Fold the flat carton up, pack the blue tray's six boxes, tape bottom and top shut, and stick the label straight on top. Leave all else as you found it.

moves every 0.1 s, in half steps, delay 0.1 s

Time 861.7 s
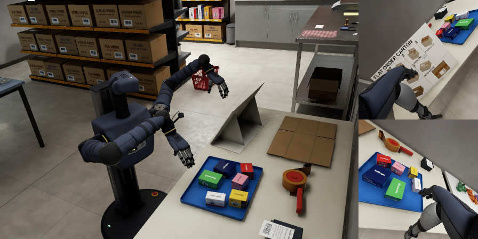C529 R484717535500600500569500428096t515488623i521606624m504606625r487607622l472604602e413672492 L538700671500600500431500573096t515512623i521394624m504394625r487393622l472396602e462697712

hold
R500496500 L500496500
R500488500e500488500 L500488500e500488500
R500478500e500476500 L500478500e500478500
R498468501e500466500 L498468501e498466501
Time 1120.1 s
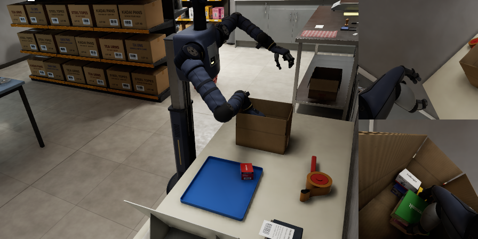C529 R590734614500600499591500458069t515500625i521584626m504584625r488583622l473582609e534669553 L643668681525594478429534562050t515486625i524421625m506421625r490460566l479461560e586614781

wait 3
Rt499514501i500493500m500496500r500498500l500499500
Rt499500500i500499500m500499500r500500501l499500500
R500500500t500499500i500501500m500501500r500502500l500502500
Rt500498500i500503500m500503500r500503500l501501500
Rt500498500i500504500m500504500r500504499l501504500
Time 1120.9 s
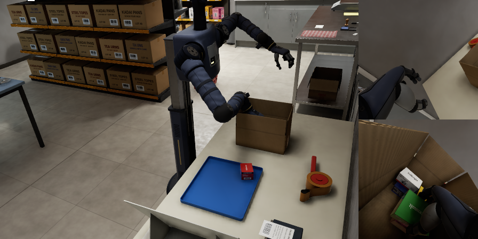C529 R590734614500600500591500458073t515497624i521586626m504585625r488585622l472584609e534669553 L643669681525594478429534562050t515486625i524421625m506421625r490460566l479461560e586614781

Rt500496500i500509500m500509500r500509500l500509499
Rt500497500i500509500m500509500r500510500l499512497
Rt500501500
Rt500504500
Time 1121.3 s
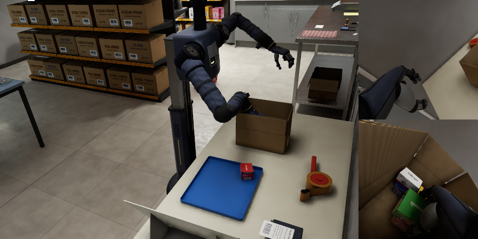C529 R590734615500600499591500458087t515493624i521595626m504595626r487595622l472595607e534669553 L643669681525594478429534562050t515486625i524421625m506421625r490460566l479461560e586614781

Rl500502499
R500480500
R500446500
R502420499e513470483
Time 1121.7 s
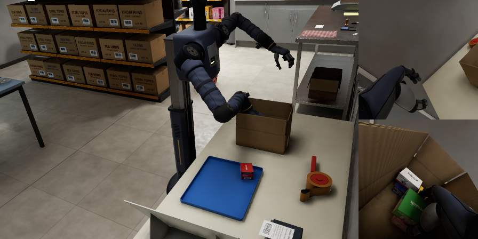C529 R590733615500600500591500458084t515497624i521596626m504596625r487597622l472596607e534669553 L643669681525594478429534562050t515486625i524421625m506421625r490460566l479461560e586614781

R500414500e517466483
R504406501e522464486
R509394501e528462490
R513390495500496500500e528454488
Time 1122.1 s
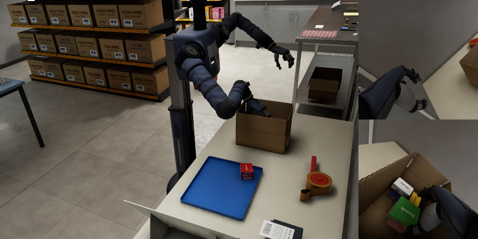C529 R591711614500600500591500458084t515497624i521596626m504596625r487597622l473595607e539660549 L643669681525594478429534562050t515486625i524421625m506421625r490460566l479461560e586614781

R512398485498492501500e518448481
R510426456496490501500e488446462
R509466418494488502500
R502492389494486502500
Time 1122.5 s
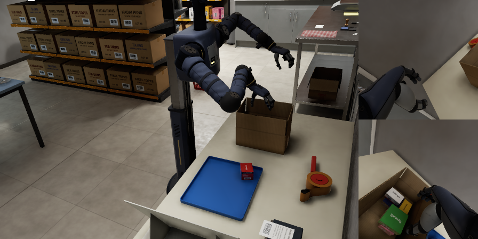C529 R593693608500600498593499464084t515497624i521596626m504596625r487597622l473595607e536649541 L644669681525594478429534562050t515486625i524421625m506421625r490460566l479461560e586614781

R492500373496486501500
R477500366496486501500e372448440
R464500364494486502500e361444450
R446500369494486502500e354444468
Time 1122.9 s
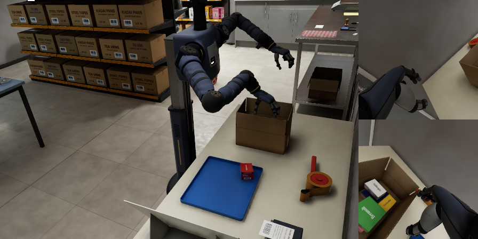C529 R592693584499600494596500473084t515497624i521596626m504596625r487597622l473595607e517641530 L643669681525594478429534562050t515486625i524421625m506421625r490460566l479461560e586614781

R431500374496488501500
R417508390496488499500
R410524409496488499500
R415550437496488501500
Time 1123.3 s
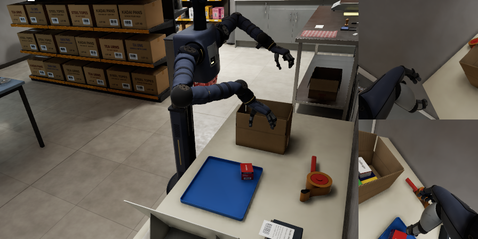C529 R575694554499599490599499484084t515497624i521596626m504596625r487597622l473595607e478627527 L643668681525594478429534562050t515486625i524421625m506421625r490460566l479461560e586614781

R432580465496490501500
R455602482496492501500
R478614487496494501500
R493620488498496501500
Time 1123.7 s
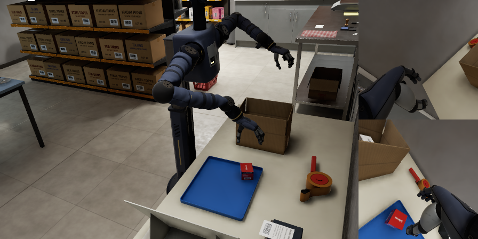C529 R562712547499599487600500491084t515497624i521596626m504596625r487597622l473595607e472629529 L643668681525594478429534562050t515486625i524421625m506421625r490460566l479461560e586614781

R497620491
R496592495500498500500e533540499
R497544499
hold
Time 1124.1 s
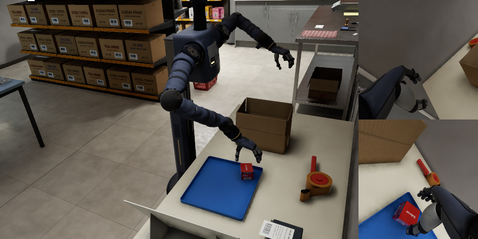C529 R561734545499599487600500493084t515497624i521596626m504596625r487597622l473595607e479637529 L643669681525594478429534562050t515486625i524421625m506421625r490460566l479461560e586614781

R499498503
hold
R500512500t500505500i500496500m500495500r500496500l500498501
R499532498
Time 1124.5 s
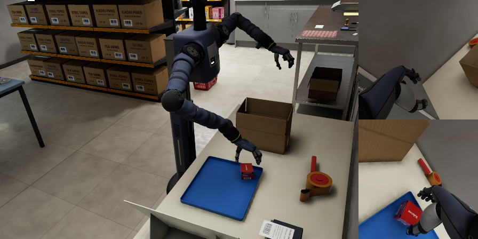C529 R562734545499599487600500493083t515498624i521596626m504596625r487597622l473595607e479638529 L643668681525594478429534562050t515486625i524421625m506421625r490460566l479461560e586614781

R499546498i500497500m500497500r500496500
R500550500t500503500m500499500
R500540500t500509500i500496500m500497499
Rt500499500i500499500m501500500
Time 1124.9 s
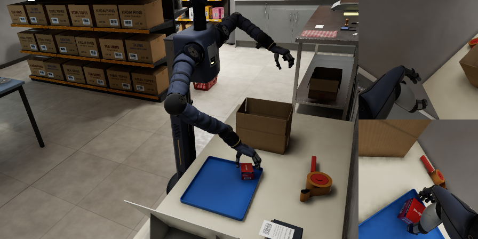C529 R561744545499599487600500493073t515504625i521592626m504591625r488592622l473594608e482644530 L643668681525594478429534562050t515486625i524421625m506421625r490460566l479461560e586614781

R501504502t500497500m500501500
hold
hold
Rt500504500i500497500m500495500r500495500l500495502
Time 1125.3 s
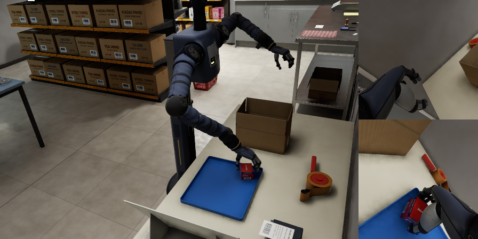C529 R561745545499599487600500493073t515503625i521591626m504591625r488592622l473594608e482644530 L643668681525594478429534562050t515486625i524421625m506421625r490460566l479461560e586614781

hold
Rt500504500i500497500m500495500r500495500l500495501
Rt500504500i500497500m500495500r500495500l500496500
Ri500497500m500495500r500495500l500497500
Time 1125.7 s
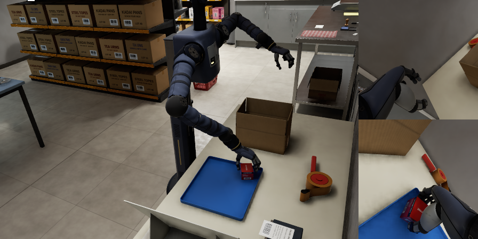C529 R561745545499599487600500493064t515507625i521587626m504585625r488585622l473586609e482644530 L643668681525594478429534562050t515486625i524421625m506421625r490460566l479461560e586614781

Rt500504500i500497500m500495500r500495500l500496500
Rt500504500i500496500m500495500r500495500l500496500
Rt500504500i500496500m500495500r500495500l500496500
Rt500499500i500496500m500501500r500495500l500496500
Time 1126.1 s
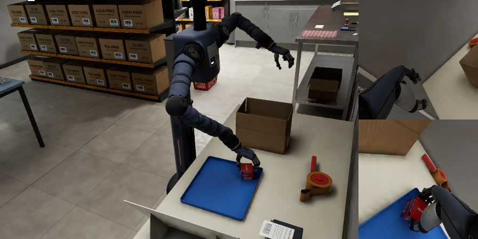C529 R561745545499599487600500493057t515510625i521583626m504580625r488580622l473582609e482644530 L643668681525594478429534562050t515486625i524421625m506421625r490460566l479461560e586614781

Ri500496500m500501500r500501500l500496500
Ri500495500r500501500l500496500
Ri500495500l500496500
Rt500507500i500497500m500498500r500499500l500499500
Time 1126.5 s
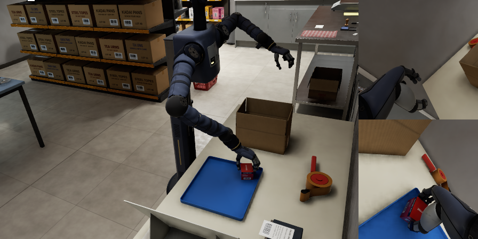C529 R561745545499599487600500493057t515508625i521578626m504581625r487580622l473576609e482644530 L643668681525594478429534562050t515486625i524421625m506421625r490460566l479461560e586614781

Rt501518498i500493499m500495499r500498499
Rt501529496i499488498m500493499r500496499
Rt501528495i499486497m500493498
Rt501529494i499482496m500490498l500499500
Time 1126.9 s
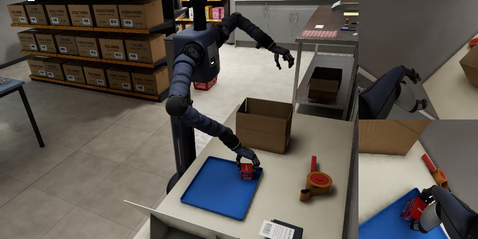C529 R561745545499599487600500493052t516512624i521579626m504579625r487579621l473577609e482644530 L643668681525594478429534562050t515486625i524421625m506421625r490460566l479461560e586614781

Rt501528495i500482497r500496500
Rl500498500
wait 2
R500460500
R500418500
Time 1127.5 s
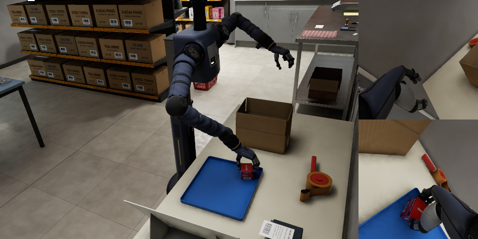C529 R561745545499599487600500493051t516512625i521578626m504578625r487578622l473576609e482644530 L643668681525594478429534562050t515486625i524421625m506421625r490460566l479461560e586614781

R503394501t500529494m501492498r501496499l500499500
R502390506500502500500
R504384505500504500500
R506382506
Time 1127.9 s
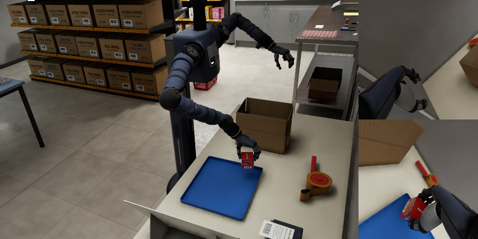C529 R562722546499599486600500492051t516512625i521578626m504578625r488577621l473575609e473630529 L643668681525594478429534562050t515486625i524421625m506421625r490460566l479461560e586614781

R517382505500504500500
R529386504500506500500
R553398513501510502500
R579414529501512502500e577508478
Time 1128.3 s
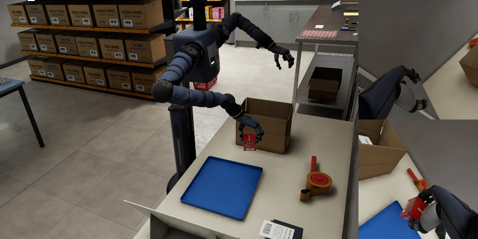C529 R565700546499599486599499489051t516512624i521578626m504578625r488577621l473575609e470625529 L643668681525594478429534562050t515486625i524421625m506421625r490460566l479461560e586614781

R592444560500512500500e617520477
R592472590498514501500t499529494r500497500l501498500
R579492614498516501500
R563496622500516500500
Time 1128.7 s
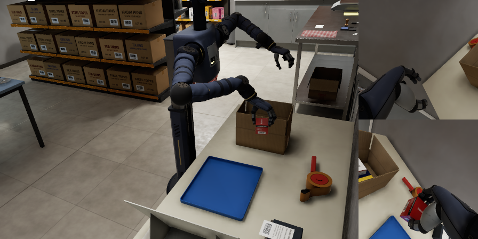C529 R583687559497599487598500480051t516512624i521578626m504578625r488578621l473575609e493630526 L643668681525594478429534562050t515486625i524421625m506421625r490460566l479461560e586614781

R542498623500516500500e648536533
R530500619499516498500e640528547
R532500612499516498500
R540500605500516500500
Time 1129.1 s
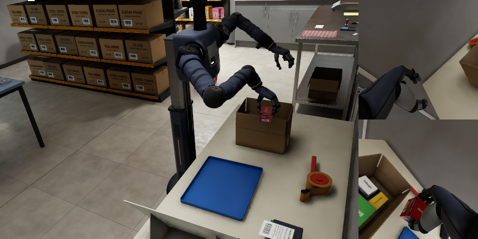C529 R593686585495599487595500468051t516512624i521578626m504578625r488578622l473575609e525638532 L643669681525594478429534562050t515486625i524421625m506421625r490460566l479461560e586614781

R552500602500518500500
R557500594500520500500
R538498558500514500500e565506562
hold
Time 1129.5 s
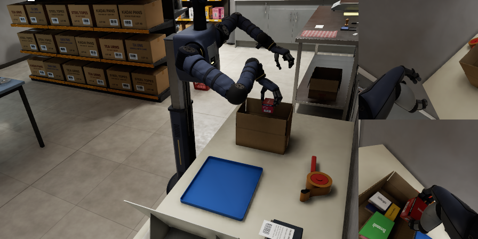C529 R605686609493599488589500454051t516512624i521578626m504578625r488578622l473575609e553644553 L644669681525594478429534562050t515486625i524421625m506421625r490460566l479461560e586614781

R497498499
hold
hold
hold
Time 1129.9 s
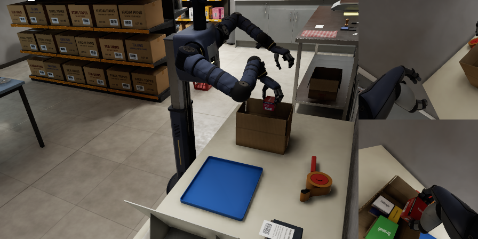C529 R605686609494599488588500453051t516512624i521578626m504578625r488578622l473575609e553644553 L643668681525594478429534562050t515486625i524421625m506421625r490460566l479461560e586614781

R503500503
hold
hold
R499500498
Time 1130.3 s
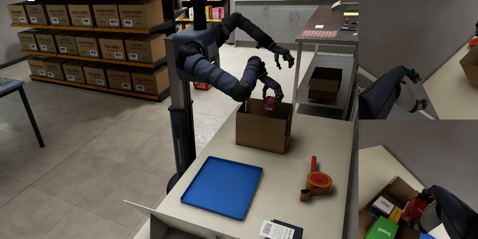C529 R605686610494599488588500453051t516512624i521578626m504578625r488578622l473575609e553644553 L643669681525594478429534562050t515486625i524421625m506421625r490460566l479461560e586614781

hold
hold
R503540490500502500500
R508580480
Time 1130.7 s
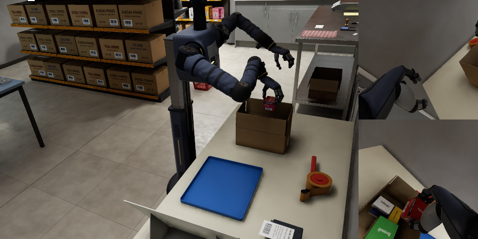C529 R606687609494599488588500453051t516512624i521578626m504578625r488578622l473575609e553645553 L643669681525594478429534562050t515486625i524421625m506421625r490460566l479461560e586614781

R508596476500502500500
R508592476500502500500e480532497
R508588476e482526498
R508582480e481528500
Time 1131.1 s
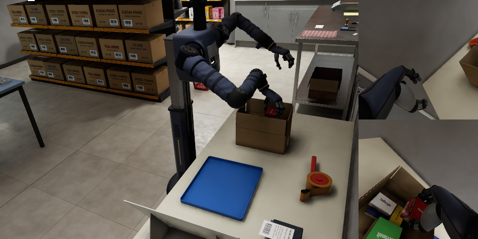C529 R608708604493599488587501451051t516512624i521578626m504578625r488578622l473575609e548653552 L643669681525594478429534562050t515486625i524421625m506421625r490460566l479461560e586614781

R504576488e485530505
R502568493e489528510
R501560497e491526512
R500554500e494524513
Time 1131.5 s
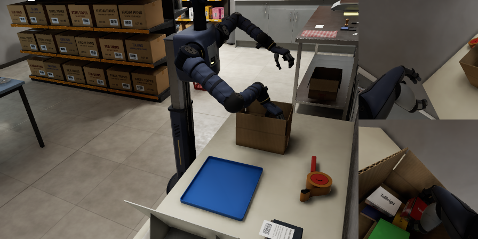C529 R609722602493599488587501451051t516512624i521578626m504578625r488578622l473575609e546658553 L643668681525594478429534562050t515486625i524421625m506421625r490460566l479461560e586614781

R498542501e497518510
R498526501
R500512500
hold
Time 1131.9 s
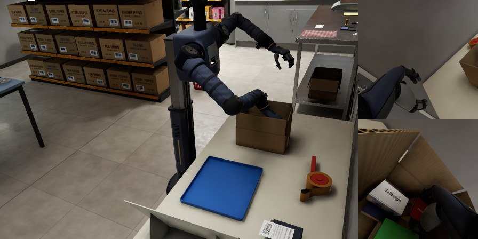C529 R609732602493599488587500451051t516512624i521578626m504578625r488578622l473575609e545662556 L643669681525594478429534562050t515486625i524421625m506421625r490460566l479461560e586614781

hold
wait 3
R497500499
hold
hold
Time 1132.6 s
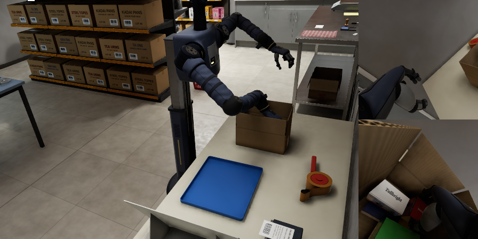C529 R608732602493599488587500451051t516512624i521578626m504578625r488578622l473575609e544662556 L643668681525594478429534562050t515486625i524421625m506421625r490460566l479461560e586614781

R500498500
hold
Rt499515498i500492499m500496499r500498500l499500500
Rt500501500i500499500m500499500r500499500l500501500
Rt500499500i500502500m500501500r500502500l500502500
Rt500498500i500503500m500503500r500503500l501503500
Rt500498500i500504500m500504500r500504500l500504500
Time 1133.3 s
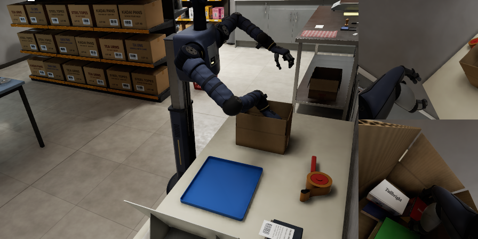C529 R609732602493599488587500451056t516509624i521580626m504579625r487579622l473576609e544662555 L643668681525594478429534562050t515486625i524421625m506421625r490460566l479461560e586614781

Rt500494500i500508500m500508500r500509500l500511500
Rt500496500l500511500
Rt499498500i500504500
Rt499501500l500503499
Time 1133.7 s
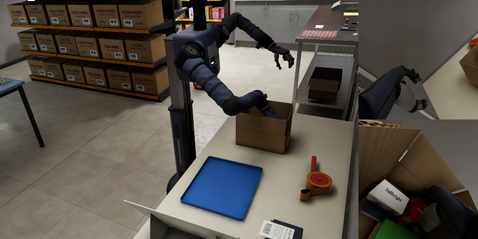C529 R609732602493599488587500451068t516505624i521588626m504587625r487588622l473589609e544662556 L643669681525594478429534562050t515486625i524421625m506421625r490460566l479461560e586614781

hold
Rt500501500l499501500
hold
R500484500
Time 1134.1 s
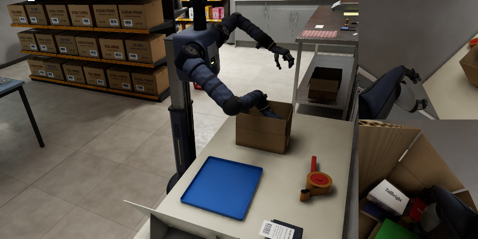C529 R609732602493599488587500451067t515506624i521588626m504588625r487589622l473588609e544662556 L643669681525594478429534562050t515486625i524421625m506421625r490460566l479461560e586614781

R500452500
R500426500e507468483
R500420500e511462483
R498416505e512464487
